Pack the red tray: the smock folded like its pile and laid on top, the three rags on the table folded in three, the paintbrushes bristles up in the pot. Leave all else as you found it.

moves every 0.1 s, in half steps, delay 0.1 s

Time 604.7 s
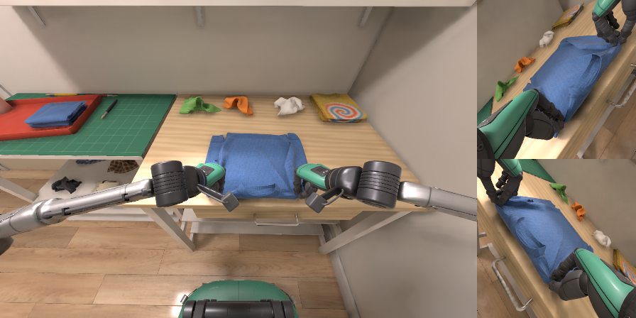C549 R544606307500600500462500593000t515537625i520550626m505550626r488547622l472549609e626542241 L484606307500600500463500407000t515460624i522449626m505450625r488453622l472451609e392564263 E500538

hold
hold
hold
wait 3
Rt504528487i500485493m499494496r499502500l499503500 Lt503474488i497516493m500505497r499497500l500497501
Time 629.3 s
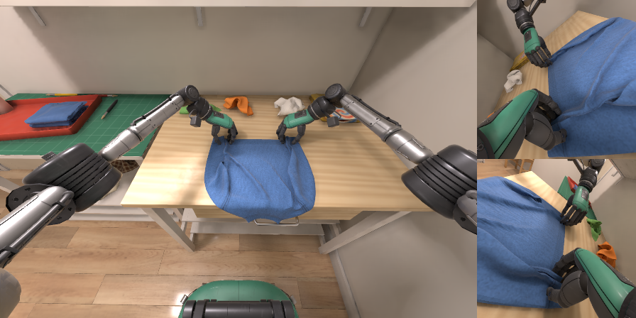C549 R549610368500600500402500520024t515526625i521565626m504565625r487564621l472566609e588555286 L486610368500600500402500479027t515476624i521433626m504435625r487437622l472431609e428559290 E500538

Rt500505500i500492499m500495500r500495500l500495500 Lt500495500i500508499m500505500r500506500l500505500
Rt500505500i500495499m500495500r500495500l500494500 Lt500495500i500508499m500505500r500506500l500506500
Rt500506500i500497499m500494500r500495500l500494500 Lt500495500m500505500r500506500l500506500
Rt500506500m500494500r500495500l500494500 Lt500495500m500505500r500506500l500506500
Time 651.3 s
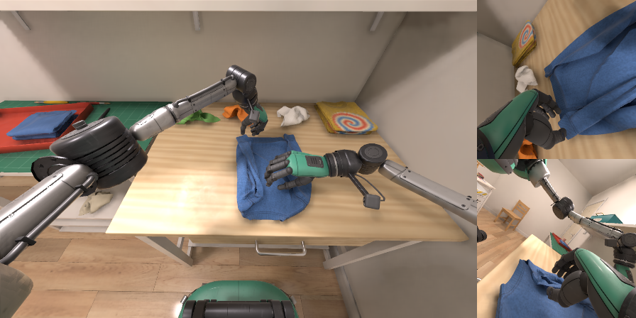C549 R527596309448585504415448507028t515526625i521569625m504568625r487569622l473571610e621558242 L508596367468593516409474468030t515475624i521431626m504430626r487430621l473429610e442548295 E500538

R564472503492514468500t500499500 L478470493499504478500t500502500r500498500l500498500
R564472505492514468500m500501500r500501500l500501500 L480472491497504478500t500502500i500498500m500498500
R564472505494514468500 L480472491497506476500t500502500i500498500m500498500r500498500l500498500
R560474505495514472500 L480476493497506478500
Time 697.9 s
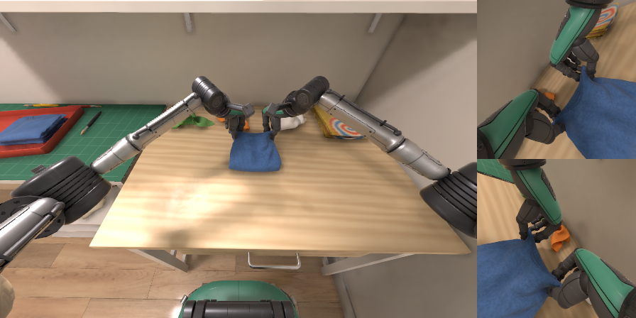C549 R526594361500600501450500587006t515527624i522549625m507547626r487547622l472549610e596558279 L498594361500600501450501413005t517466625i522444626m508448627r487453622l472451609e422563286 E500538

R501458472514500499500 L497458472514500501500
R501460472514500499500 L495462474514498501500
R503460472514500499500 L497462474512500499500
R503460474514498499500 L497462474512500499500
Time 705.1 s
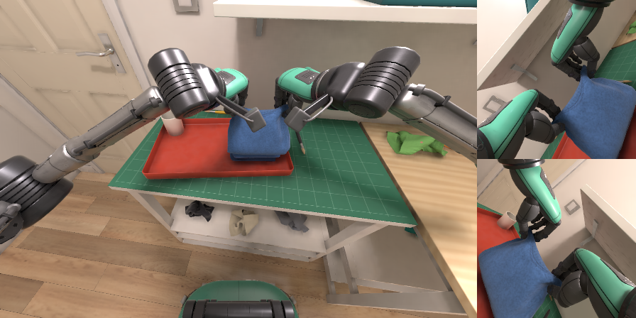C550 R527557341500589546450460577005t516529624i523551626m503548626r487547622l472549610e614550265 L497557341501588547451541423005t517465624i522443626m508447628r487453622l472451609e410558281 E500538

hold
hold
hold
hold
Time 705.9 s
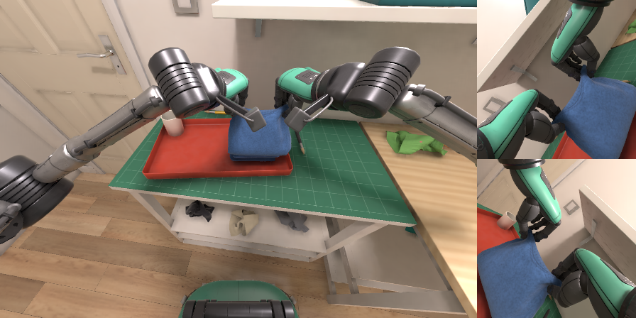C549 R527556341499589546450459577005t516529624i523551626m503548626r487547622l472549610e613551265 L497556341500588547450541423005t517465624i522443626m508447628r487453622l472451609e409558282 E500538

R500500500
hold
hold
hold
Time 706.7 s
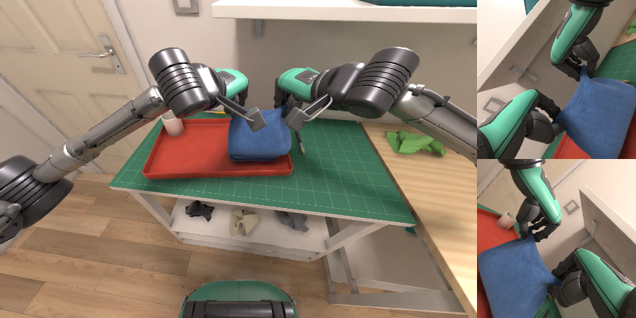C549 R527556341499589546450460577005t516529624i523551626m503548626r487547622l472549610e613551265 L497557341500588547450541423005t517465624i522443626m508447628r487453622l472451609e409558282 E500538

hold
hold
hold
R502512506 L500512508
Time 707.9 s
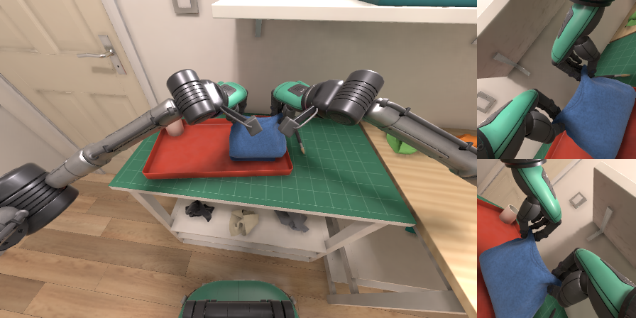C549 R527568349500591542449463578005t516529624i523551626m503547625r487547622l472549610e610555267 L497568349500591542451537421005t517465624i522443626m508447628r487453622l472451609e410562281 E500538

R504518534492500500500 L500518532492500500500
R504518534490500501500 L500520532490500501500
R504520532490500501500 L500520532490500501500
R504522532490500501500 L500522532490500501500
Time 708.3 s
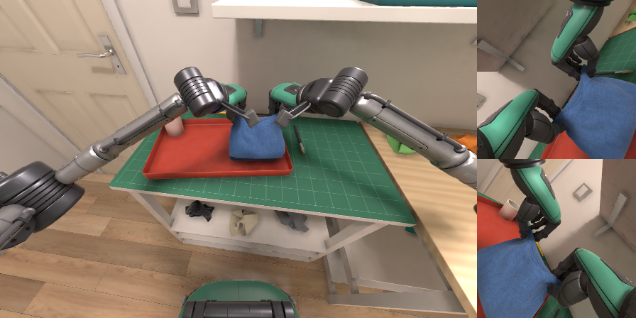C549 R527572356499593536449469580005t516529624i523551626m503547625r487547622l472549610e606556271 L497572355500593536451531419005t517465624i522443626m508447628r487453622l472451609e413562283 E500538

R504524530490500501500 L500524530490498501500
R503524528490500499500 L499526528490498501500
R503526528490500499500 L499526528490500501500
R503528526488500501500 L499528528488500501500
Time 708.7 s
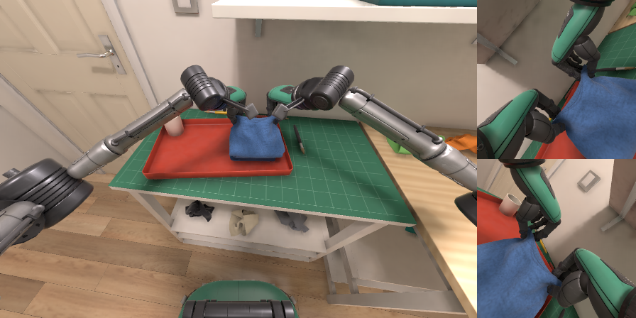C549 R527577361500595530449474582005t516529624i523551626m503547625r487547622l472549610e603556273 L497577360500595530451526417005t517465624i522443626m508447628r487453622l472451609e416562284 E500538

R503528526488500501500 L499528526488500501500e514492509
R503528526488500501500 L499528524488500501500
R503528524490500501500 L499530522488500501500
R503530522488500499500 L499532522488500501500
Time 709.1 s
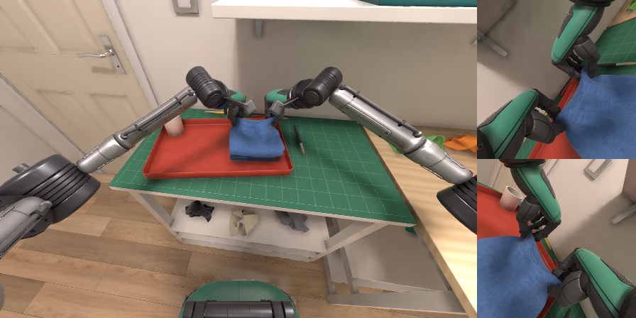C549 R527583366499598521449481584005t516529624i523551626m503547625r487547622l472549610e599557277 L497583365500598521451519415005t517465624i522443626m508447628r487453622l472451609e419561286 E500538

R503532520488500499500 L499532520488500501500
R503534518488500501500 L499532518488500501500
R503536516486500501500e483498515 L499534516486500501500
R503536516482500501500 L499534516482500501500
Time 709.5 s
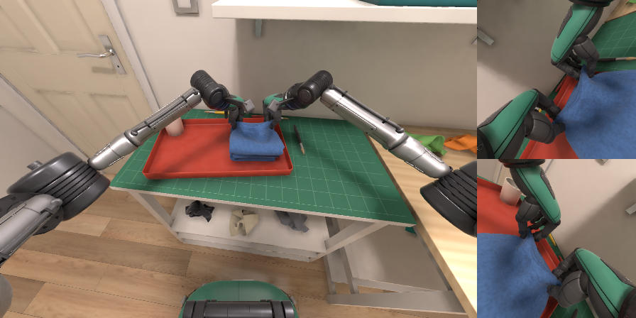C549 R527591370499599512449490585005t516529624i523551626m503547625r487547622l472549610e594558281 L497590370500599511451510413005t517465624i522443626m508447628r487453622l472451609e424561288 E500538

R505532516480500499500 L499532514480500501500
R502522508484500499500 L499520510486500501500
L498510504
hold
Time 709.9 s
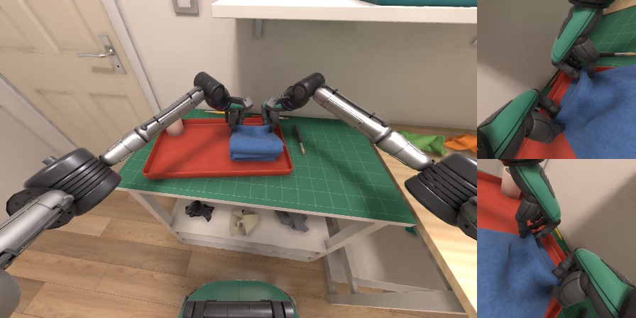C549 R527596372500600500449500586005t516529624i523551626m503547625r487547622l472549610e589557284 L497595372501600500451501413005t517465625i522444626m508447628r487453622l472451609e428560289 E500538

hold
hold
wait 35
R502500506 L498504504
R503498510 L499500510
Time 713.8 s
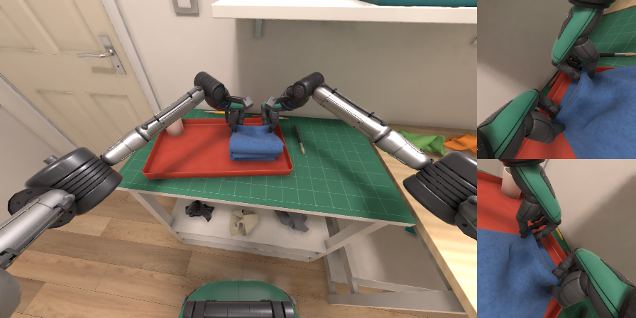C549 R527595372500600500449500586005t516529624i523551626m503547625r487547622l472549610e589557284 L497595372501600501451501413005t517465625i522444626m508447628r487453622l472451609e428560289 E500538

R503496512 L499498514
R503496512 L499498512
R502498508 L498498508
hold
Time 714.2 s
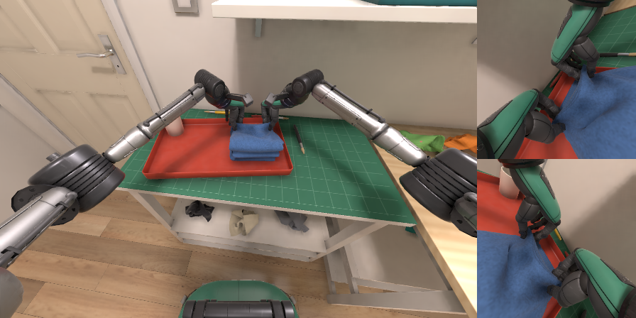C549 R527595374500600500449500586005t516529624i523551626m503547625r487547622l472549610e588556285 L497595374500600500451500413005t517465625i522444626m508447628r487453622l472451609e429559290 E500538

L498500500
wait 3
R504500502t502530489i496480491m502492496 L498502502t502469486m497512494
R504500504t501524493i497488494m501497497r500503500l500503500 L498502504t501477491i498513494m496509495r500497500l500497501
R504500506t500512498i498502499m500507500r500506499l500508500 L498500506t499492497i499502498m497499497r500491500l500491501
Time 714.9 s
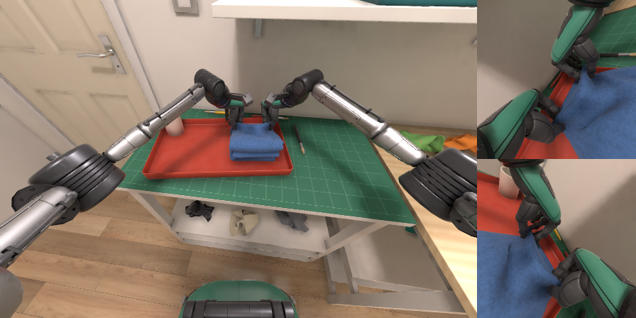C549 R527595374500600500449500586005t516529624i522551626m504547625r487547622l472549610e587556285 L497595374500600500451501413005t517465625i522443626m508447628r487453622l472451609e430559290 E500538

Rt499509500i499506501m500508500r500509500l500507500 Lt498497500i499501499m498496498r501494499l500492500
R502500504t499501500i500508499m501512500r501508500l500511500 L498502504t498504500i499496499m500489499r501492499l499489500
R502500504t499503500i500501498m501507500r500506500l500505500 L498502504t498501500i499501499m500495498r500494500l500495500
R500500506t499497500i500505497m500509500r500509500l500508500 L498500504t499506499i499496498m500492498r500491500l501493500
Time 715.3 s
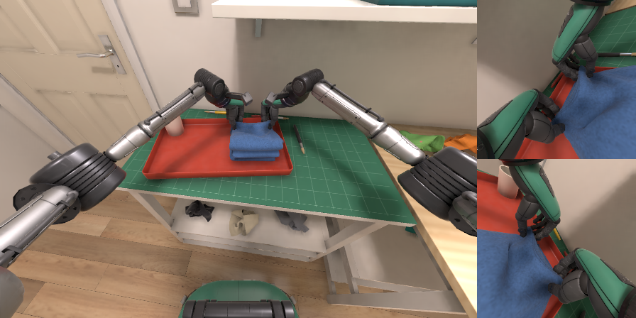C549 R527595375500600500449500586013t515533625i521562627m504559625r488557621l472560609e587556286 L497595375500600500451500413013t516467625i521439626m504439626r488444621l472440610e430559290 E500538

R500500506t499500500i500501498m500502500r500504500l500503500 L500498504t499503499i500498499m500499499r500495501l501497500
R500498504t499494499i500507498m500505500r500508500l500508500 L500500504t499508499i500492499m500495500r500492500l501492500
R500498504t500496499i500504499m500501500r500503500l500503500 L500500504t500504500i500495500m500497501l500495500
Rt500490499i500507500m500506500r500508500l500508500 L498500504t500506501i500494501m500494501r500492500l500493500
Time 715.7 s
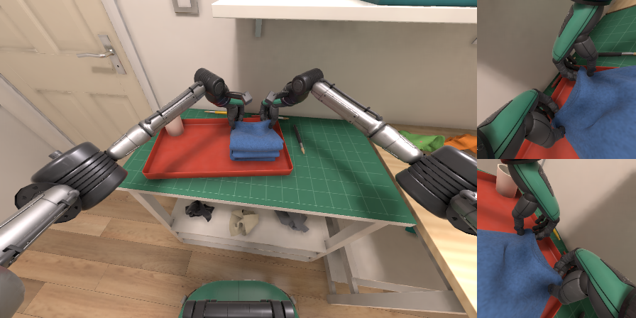C549 R528595376500600500449500586021t515529624i521567624m504565625r488565621l472567610e586556286 L496595376500600500451500413024t514473624i521433624m504435625r488435621l473433610e431558291 E500538

R500500504t500495500i500502502m500503500r500504500l500504500 L500498504l500495500
R500500504t500494501i500504502m500507500r500507500l500507500 L500498504t501505500i500496500m500495500r500495500l500494500
R500500504 L500498504i500497500m500496500
hold
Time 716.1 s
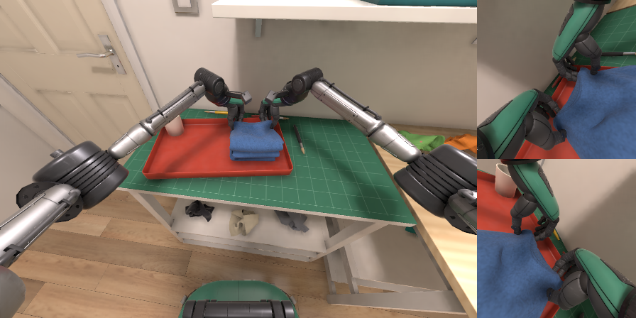C549 R527595377500600500449500586035t515522624i521572626m504571626r488572621l472574610e585556286 L496595377500600500451500413035t515478624i521428625m504429625r488428622l473426610e432558291 E500538

Lr500499500
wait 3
R500496500t500501500i500499500m500499500r500499500l500499500 L500498500t500501500i500499500m500499500r500499500l500499500
R500486502t500499500i500502500m500501500r500501500l500502500 L500488502
R500474502i500501500l500501500 L500476504t500502500i500498500m500498500r500497500l500497500
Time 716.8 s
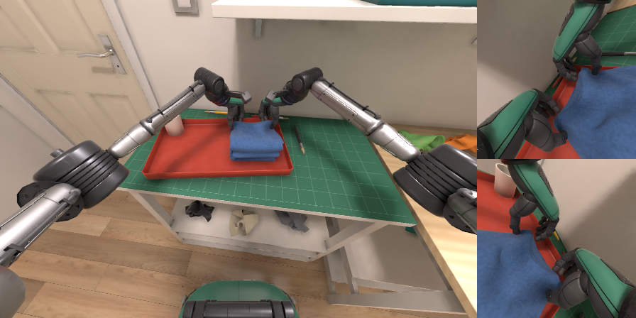C549 R528594378500600500449500586037t515521625i521572626m504573625r488573621l472575610e585556287 L496594377500600500451500413039t515480624i521426625m504426625r488426621l473424610e432558291 E500538

R502470502t500497500i500503500m500503500r500503500l501503500 L498468502i500498500r500498500
R506468500t500499500i500501500m500501500r500501500l501501500 L494468500t500502500i500498500m500498500r500498500
R516466495t501498500i500502500m500502500r500502500l500502500 L486466497
R524466491 L476466491t500502500i500498500m500498500r500498500l500499500
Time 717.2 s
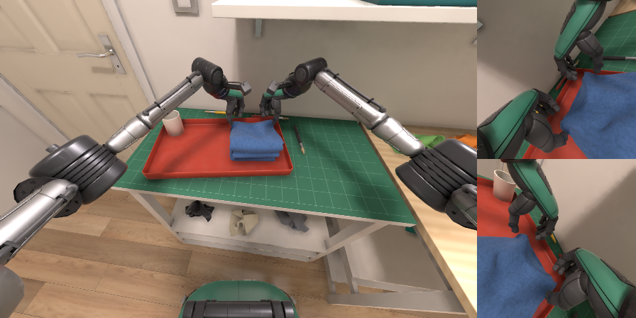C549 R528588378500600500449500586041t514519625i521575626m504575626r488576621l473577610e585553287 L495588378500600500451500413043t515482624i521424625m504424625r488424621l472422610e432556292 E500538

R531466482t500498500i500502500m500502500r500502500l500502500 L465464486i500499500m500499500
R537464478 L459464482t500502500i500499500m500499500l500498500
R541462476t500498500m500501500l500502500 L457464480e456490492
R541466478i500501500r500501500 L459468480
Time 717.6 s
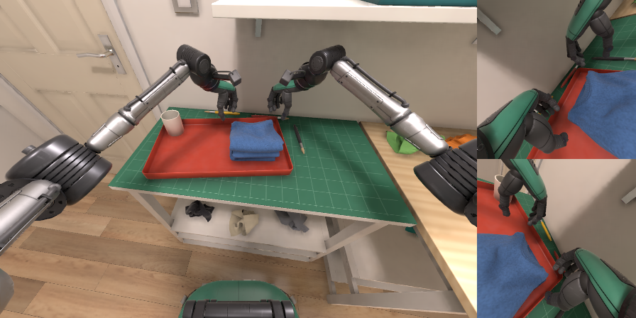C549 R536581375500600500449500586045t515517625i521577626m504577626r488577621l473579610e591551285 L488581375500600501451501413046t515484624i521423625m504423625r488422621l472420610e425555291 E500538

R525478485 L473478487
hold
hold
hold
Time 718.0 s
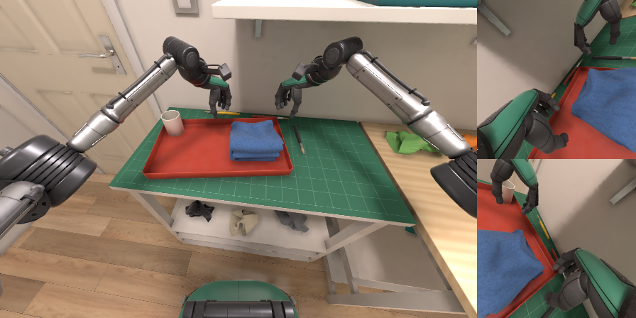C549 R540577373500600500449500586047t515516625i521578626m504577626r487578621l472580610e595550283 L484577372500600500451501413047t515484624i521423625m504423625r488422621l472420610e420553289 E500538

R505500482500504500500l500499500 L475500483500496500500l500501500
R510500461500508500500t500501500i500499500r500499500 L450498466500492500500t500499500m500501500r500501500
R512500451500510500500e538500466 L436498459500492500500i500501500
R512498453500510500500t500502500m500499500 L438498459498492500500i500501500
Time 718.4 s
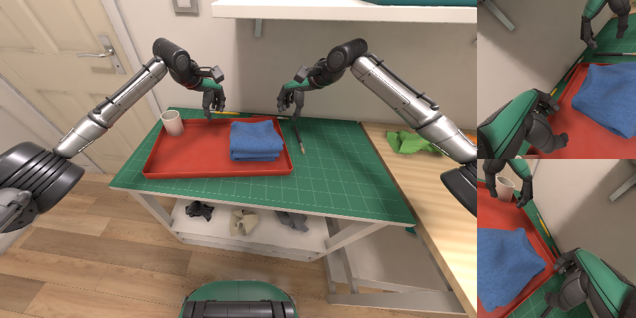C549 R542577368500600500452500588046t515516625i521577626m504577626r487578621l472580610e598551280 L477577368500600501454501411046t515484624i521423625m504423625r488422621l472420610e415555286 E500538

R512500455500510500500t500501500l500499500 L440502461498492500500t500495500i500503500m500501500l500501500
R512502457500510500500i500499500r500499500 L440502461498490500500t500499500i500501500r500501500
R512500455500510500500m500499500 L438502461500490500500t500497500i500502500m500502500
R514500455498510500500t500501500i500499500r500499500l500499500 L438500461500492500500t500501500i500501500m500501500r500501500
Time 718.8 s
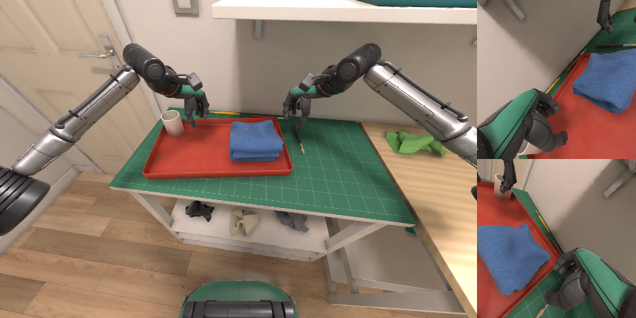C549 R545578358500600501460499592044t515517625i521576626m504576626r488577621l472579610e607551272 L463578357500600501461501408042t515481624i521425625m504424625r488424621l472421610e400557276 E500538

R512498455498510500500r500499500 L440500461498492500500i501500500l500501500
R512500457498508500500 L444498463498492500500i500499500
R507500474500506500500 L465500476
R503500490
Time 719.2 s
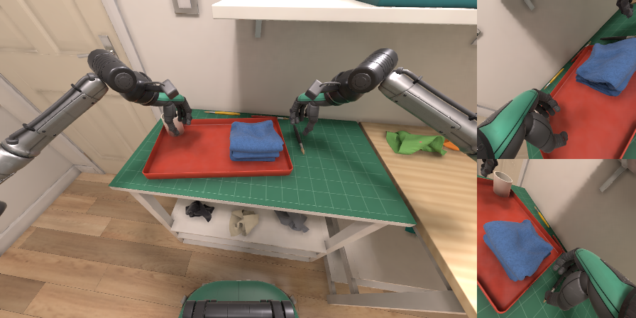C549 R548578350500600500465500594043t515518625i521576626m504576626r488576621l472578610e611551267 L453578350501600500466500406042t515482624i521425625m504425625r488424621l472422610e392557269 E500538

hold
hold
hold
hold
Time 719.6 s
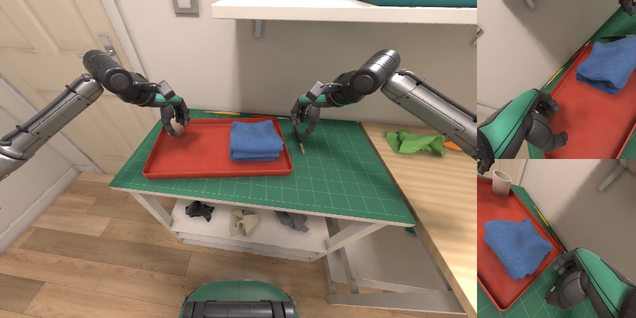C549 R548578350500600500466500594043t515518625i521576626m504576626r488576621l472578610e612550266 L453578350500600500465500406042t515482624i521425625m504425625r488424621l472422610e391556267 E500538

B498498499
B494492496
B487483492
B481474488
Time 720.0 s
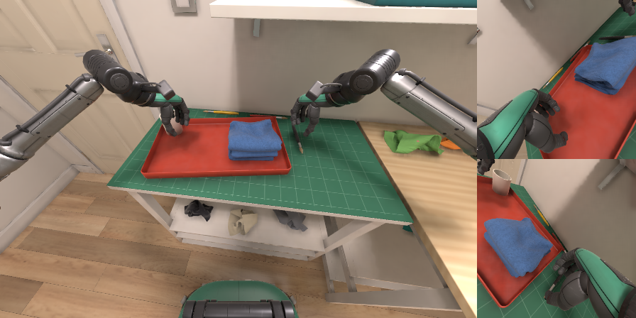C549 R548578350501600500466500594043t515518625i521576626m504576626r488576621l472578610e612550266 L453578350501600500465500406042t515482624i521425625m504425625r488424621l472422610e391556267 E500538

B475467485
B471463482
B469460481
B469460481
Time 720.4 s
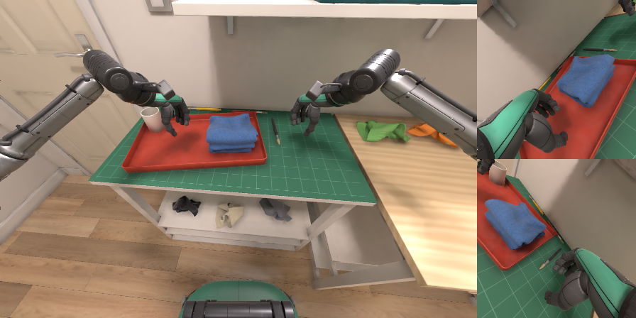C549 R548578350500600500466500594043t515518625i521576626m504576626r488576621l472578610e612550266 L453578350500600500465500406042t515482624i521425625m504425625r488424621l472422610e391556267 E500538

B471462482
B474466483
B478471486
B484478490
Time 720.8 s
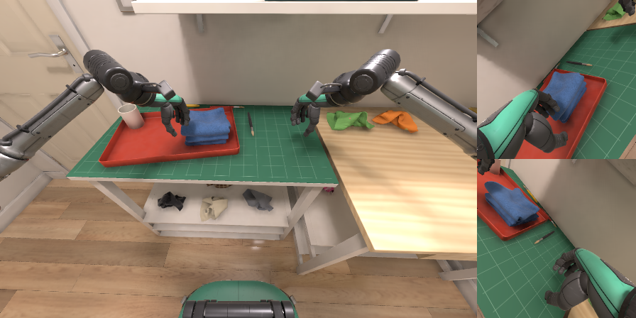C549 R548578350500600500466500594043t515518625i521576626m504576626r488576621l472578610e610550268 L453578350500600500465500406042t515482624i521425625m504425625r488424621l472422610e388556268 E500538

B490487494
B497494498
B500490500
B502477500
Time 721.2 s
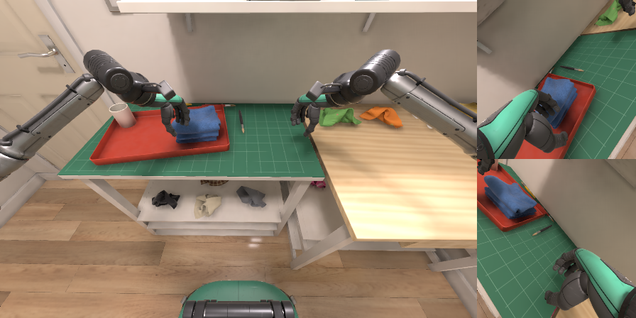C549 R548577350501600500466500594043t515518625i521576626m504576626r488576621l472578610e613550266 L453578350501600500465500406042t515482624i521425625m504425625r488424621l472422610e392556267 E500538

B502461500
B503450499
B503444499
B503442500
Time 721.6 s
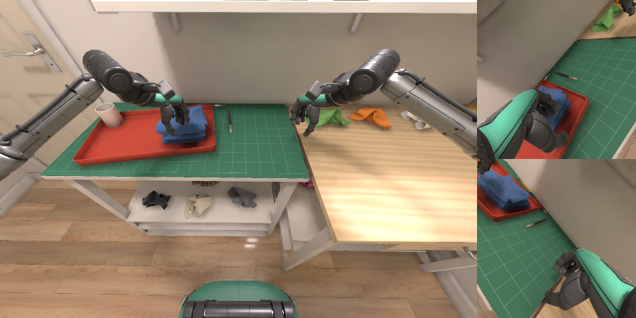C549 R548578350500600500466500594043t515518625i521576626m504576626r488576621l472578610e611550266 L453578350500600500465500406042t515482624i521425625m504425625r488424621l472422610e390556267 E500538

B503445500
B503452500
B502462500
B501474500
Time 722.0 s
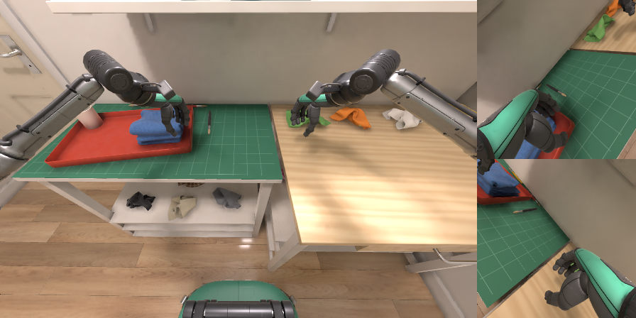C549 R548578350500600500466500594043t515518625i521576626m504576626r488576621l472578610e609550266 L453578350500600500465500406042t515482624i521425625m504425625r488424621l472422610e388556267 E500538

B501488500
hold
B500500500
B500498500
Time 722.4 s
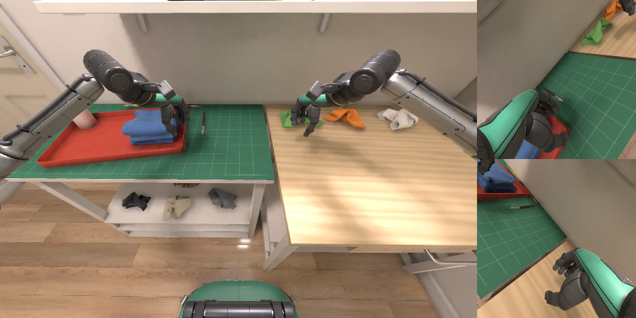C549 R548578350500600500466500594043t515518625i521576626m504576626r488576621l472578610e612550266 L453578350500600500465500406042t515482624i521425625m504425625r488424621l472422610e391556267 E500538

B500496500
B500495499
B500494499
B501494500
